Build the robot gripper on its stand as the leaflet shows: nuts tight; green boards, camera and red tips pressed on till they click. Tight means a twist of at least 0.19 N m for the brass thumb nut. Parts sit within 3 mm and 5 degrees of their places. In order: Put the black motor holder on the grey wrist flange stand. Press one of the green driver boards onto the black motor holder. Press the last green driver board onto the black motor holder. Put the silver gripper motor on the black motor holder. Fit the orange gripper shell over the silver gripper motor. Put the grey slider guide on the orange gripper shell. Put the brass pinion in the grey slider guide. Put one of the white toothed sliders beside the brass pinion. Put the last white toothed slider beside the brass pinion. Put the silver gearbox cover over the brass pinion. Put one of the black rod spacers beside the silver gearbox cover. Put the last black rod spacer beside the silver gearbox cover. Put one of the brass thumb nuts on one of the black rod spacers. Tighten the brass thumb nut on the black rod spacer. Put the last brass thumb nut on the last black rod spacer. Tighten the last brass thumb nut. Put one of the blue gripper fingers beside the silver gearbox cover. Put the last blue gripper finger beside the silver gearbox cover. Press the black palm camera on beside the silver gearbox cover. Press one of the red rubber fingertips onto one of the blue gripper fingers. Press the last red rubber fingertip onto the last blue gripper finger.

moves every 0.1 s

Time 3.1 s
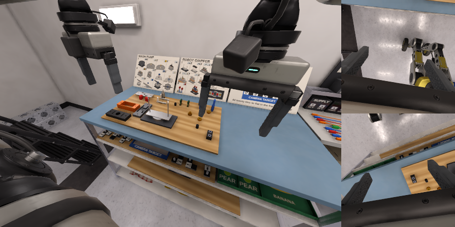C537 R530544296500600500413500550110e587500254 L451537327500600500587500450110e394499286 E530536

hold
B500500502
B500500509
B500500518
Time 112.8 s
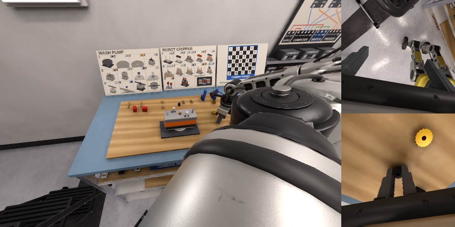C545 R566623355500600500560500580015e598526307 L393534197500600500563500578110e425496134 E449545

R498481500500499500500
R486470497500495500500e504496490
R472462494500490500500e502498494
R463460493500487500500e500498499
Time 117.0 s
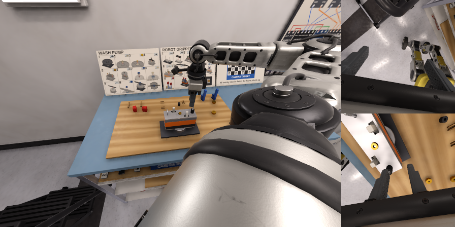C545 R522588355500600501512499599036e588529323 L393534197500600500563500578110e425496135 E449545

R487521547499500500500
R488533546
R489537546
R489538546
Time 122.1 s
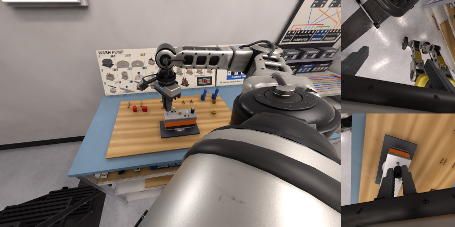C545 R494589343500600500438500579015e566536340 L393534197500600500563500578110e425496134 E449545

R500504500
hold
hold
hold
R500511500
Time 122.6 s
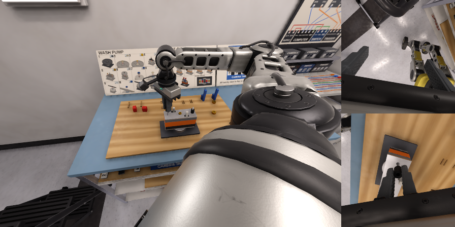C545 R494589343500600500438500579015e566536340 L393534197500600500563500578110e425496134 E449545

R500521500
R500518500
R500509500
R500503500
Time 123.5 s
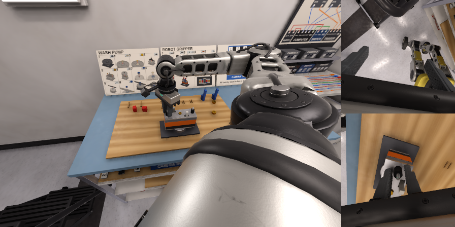C545 R494596343500600500438500579025e566537340 L393534197500600500563500578110e425496134 E449545

hold
R500492500
R500479500
R511473505500496500520
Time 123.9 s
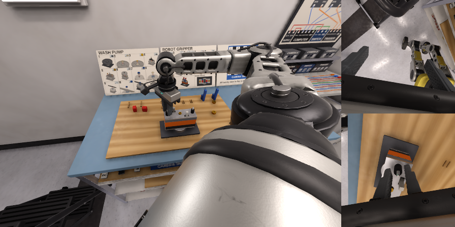C545 R495592342500600500438500579025e567536339 L393534197500600500563500578110e425496134 E449545

R531478513500490500500
R546487520500485500500
R553495523500483500500
R554504524500483500500e536490468
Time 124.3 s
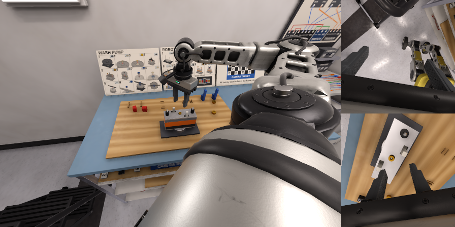C545 R512586350500600500424500565045e581531329 L393534197500600500563500578110e425496134 E449545

R553515522500483500500e528493470
R550524521500483500500
R548530520500484499500
R547532521500484499500
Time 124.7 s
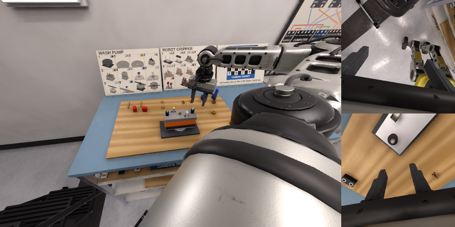C545 R534595360500600500410500544045e592528318 L393534197500600500563500578110e425496134 E449545

R547533521500484500500
R547533520501485500500e504500494
R546533519501485500500e503503496
R540529517501486500500
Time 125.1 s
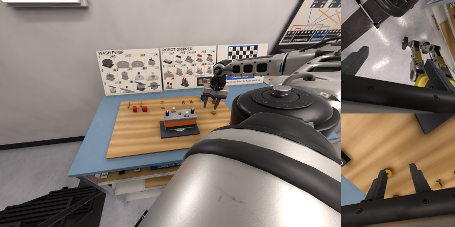C545 R555610369499600500403499523045e594527315 L393534197500600500563500578110e425496134 E449545

R530521513500489499500
R518512508500494499500
R507505503
hold
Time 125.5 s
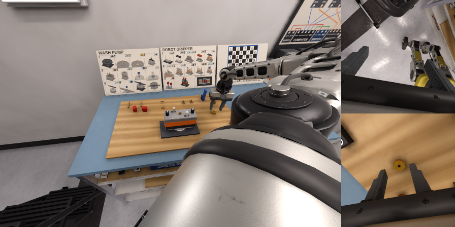C545 R564616373500600500401500512045e593528316 L393534197500600500563500578110e425496134 E449545

hold
R499508500
R498515500
R498515500
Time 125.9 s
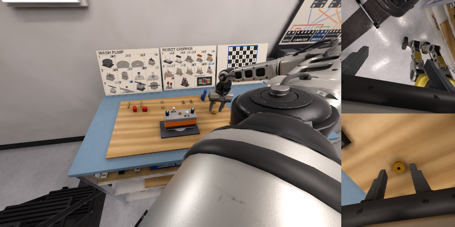C545 R563620373500600500401500512045e592528317 L393534197500600500563500578110e425496134 E449545

R499511500
R500507500
R500506500
hold
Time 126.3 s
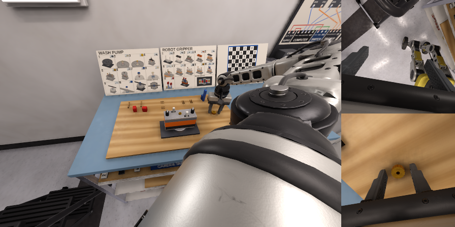C545 R563624373500600500401500513045e591529319 L393534197500600500563500578110e425496134 E449545

hold
hold
R500500500500499500460
R500500500500499500460
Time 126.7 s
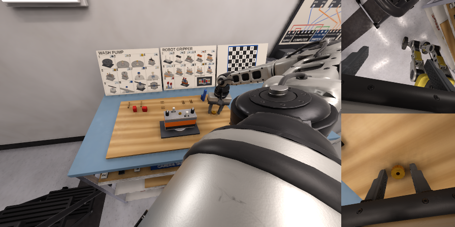C545 R563624373500600500401500512030e591529319 L393534197500600500563500578110e425496134 E449545

R500500500500500500460
R500500500500500501477
hold
hold
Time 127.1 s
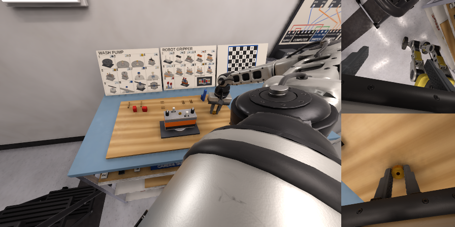C545 R563624373499600500401499512022e591529319 L393534197500600500563500578110e425496134 E449545

hold
hold
R500491500
R497481499500499499500
R486469491500490500500
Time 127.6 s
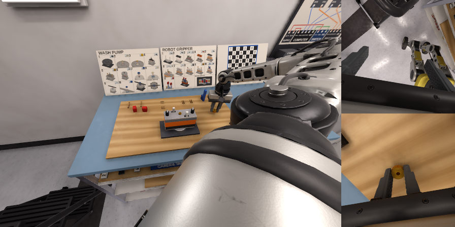C545 R562618372500600500400500509022e592528318 L393534197500600500563500578110e425496134 E449545

R473460482500481500500e511494483
R465458476500475500500e508497487
R461461474500472500500e504499493
R459463474499471500500e501499498
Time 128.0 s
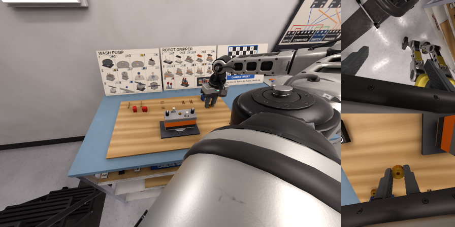C545 R547601362500600501404500471022e595526312 L393534197500600500563500578110e425496134 E449545

R459463473499471500500e497500504
R458464472499470500500e495504509
R459467473499471500500
R465480477499476500500
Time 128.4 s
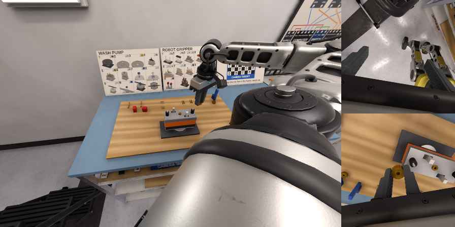C545 R529586350500600500425500433022e593527315 L393534197500600500563500578110e425496134 E449545

R474492484500482500500
R486498491500490501500
hold
hold
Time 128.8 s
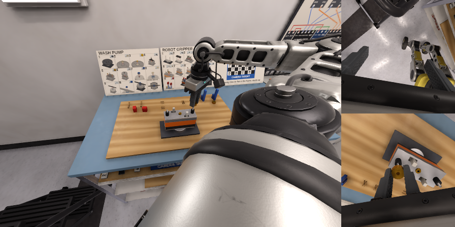C545 R524585347500600500434500425022e591528319 L393534197500600500563500578110e425496134 E449545

hold
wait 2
R500503500
R500507500
R499508500
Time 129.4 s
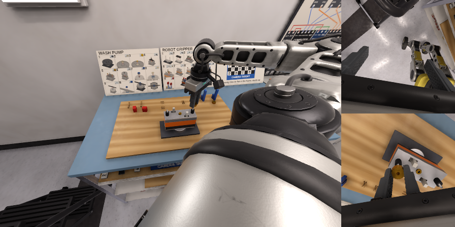C545 R524586347500600500434500425022e591528319 L393534197500600500563500578110e425496134 E449545

R499508500
R500508500
R500507500
R500506500
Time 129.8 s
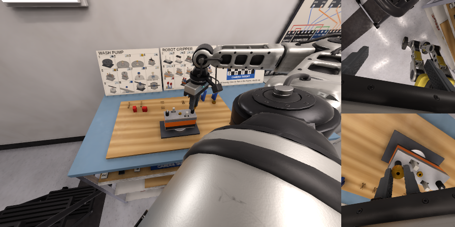C545 R524590347499600500434500425022e591528319 L393534197500600500563500578110e425496134 E449545

R500505500
R500503500
hold
hold
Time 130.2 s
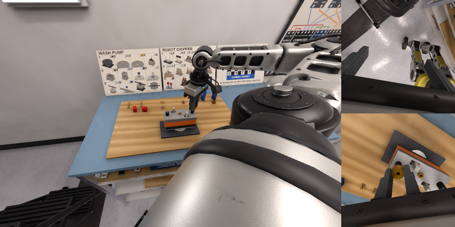C545 R524591347500600500434500425022e590528319 L393534197500600500563500578110e425496134 E449545

R500502500499523500500
R500502500499547500500e499502501
R500502500500557500500
R499502500500558500500
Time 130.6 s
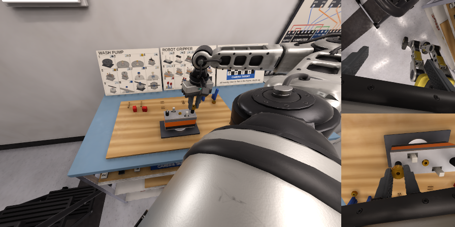C545 R524590347500600500400500492022e590528320 L393534197500600500563500578110e425496135 E449545

R499502500500558500500
R499502500500557500500e500503501
R499502500500557500500
R499502500500558501500
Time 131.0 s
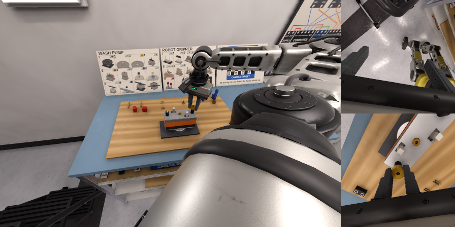C545 R524591347500600500422500562022e590529320 L393534197500600500563500578110e425496134 E449545

R499502500500558501500
R499501500500558500500
R499501500500558500500e501502500
R499501500500557500500
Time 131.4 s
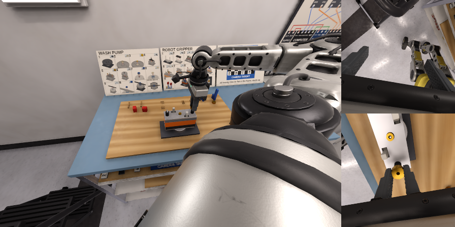C545 R524591347500600500497500600022e590528320 L393534197500600500563500578110e425496134 E449545

R499501500500557500500
R499501500501558500500
R499501500501558500500
R499501500500557500500e501502500
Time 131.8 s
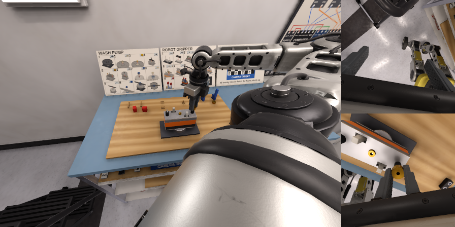C545 R524591347500600500574500568022e590527320 L393534197500600500563500578110e425496134 E449545

R500501500500557500500
R500501500500558500500
R500501500500558500500
R500501500501558500500e500502500
